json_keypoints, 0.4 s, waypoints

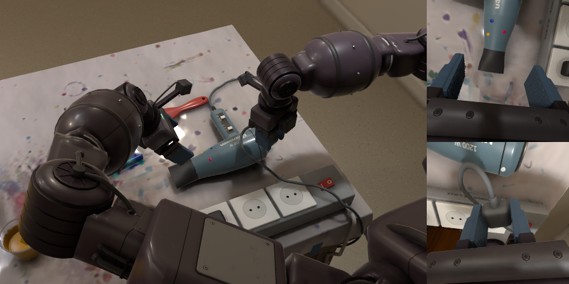R 634 84 143, 0 -1 -100, 38 -93 1, 33. L 695 278 146, 0 -57 -83, -100 0 0, 84. Camera 46 494 936, 59 -28 -76, -40 -92 3
{"right": {"points": [634.1, 85.2, 262.9, 623.7, 108.1, 142.6, 643.6, 59.0, 143.2]}, "left": {"points": [695.5, 346.2, 245.2, 643.2, 278.6, 146.1, 747.5, 278.3, 146.2]}}

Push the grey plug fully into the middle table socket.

{"right": {"points": [545.6, 152.1, 245.7, 542.8, 172.0, 125.5, 545.4, 129.1, 126.0]}, "left": {"points": [694.9, 346.2, 245.7, 642.7, 278.5, 146.6, 747.0, 278.2, 146.8]}}
